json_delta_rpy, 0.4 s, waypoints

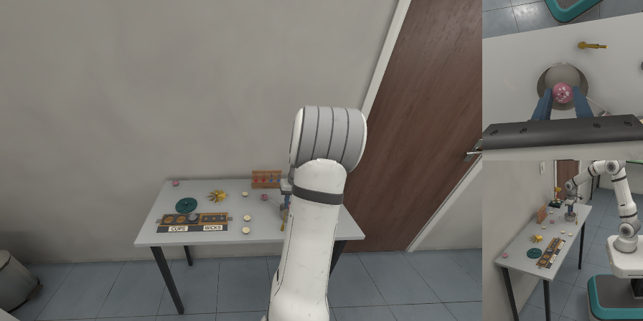R 428 -301 70, 0 1 -100, 42 91 1, 32. Camera 6 114 625, 78 -34 -52, -40 -92 0

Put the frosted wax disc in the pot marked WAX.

{"arm": {"position": {"x": 0.5, "y": -0.3, "z": -5.0}, "rotation": {"roll": -0.3, "pitch": 0.1, "yaw": -0.1}, "grip": 0.27}}
